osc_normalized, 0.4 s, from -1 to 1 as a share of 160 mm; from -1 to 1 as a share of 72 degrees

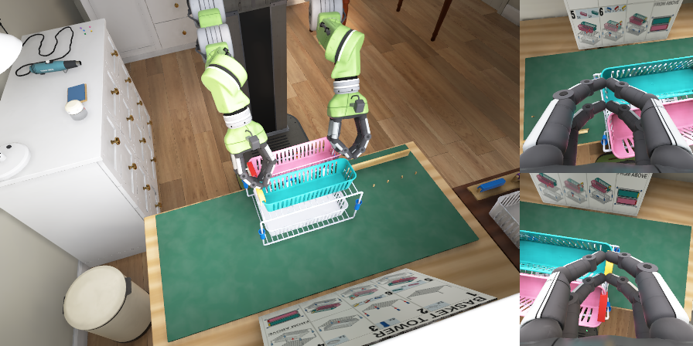R 747 -220 254, 49 9 -87, 18 -98 0, 0, tips 19 -8 146, 18 6 146, -18 5 145, -18 -8 146. L 738 21 250, 59 -11 -80, -17 -98 0, 0, tips 19 6 146, 18 -7 146, -18 -7 144, -18 7 145. Base. Camera 1173 -296 870, -58 11 -80, 28 96 -8

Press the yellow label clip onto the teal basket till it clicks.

[0.110, -0.002, -0.090, 0.000, 0.003, 0.000, 0.99, 0.000, 0.000, 0.000, 0.000, 0.000, 0.000, 0.000, 0.000, 0.000, 0.000, 0.000, 0.000, 0.157, -0.005, -0.093, 0.000, 0.000, 0.000, 0.99, 0.000, 0.000, 0.000, 0.000, 0.000, 0.000, 0.000, 0.000, 0.000, 0.000, -0.004, 0.006, 0.000, 0.000, 0.000]
